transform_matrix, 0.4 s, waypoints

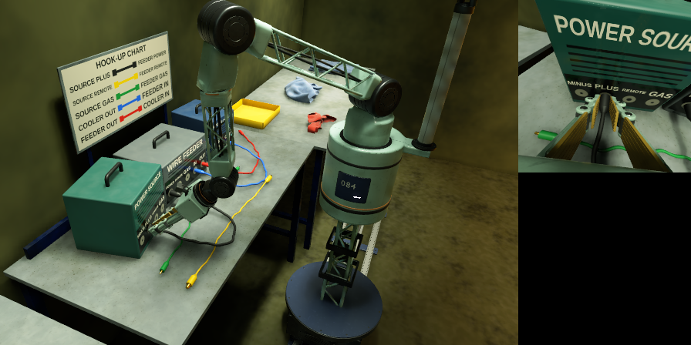R 578 -590 76, 18 -70 -69, -97 -25 0, 25. Base. Camera 1449 153 1006, -78 -32 -53, -41 91 4
matrix: 0.171 -0.969 0.180 0.578 -0.667 -0.248 -0.702 -0.590 0.725 -0.001 -0.689 0.076; gripper: 0.025
base: 0.000 0.000 0.000

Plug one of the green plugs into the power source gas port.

matrix: 0.172 -0.968 0.181 0.577 -0.666 -0.250 -0.703 -0.585 0.726 0.001 -0.688 0.083; gripper: 0.038
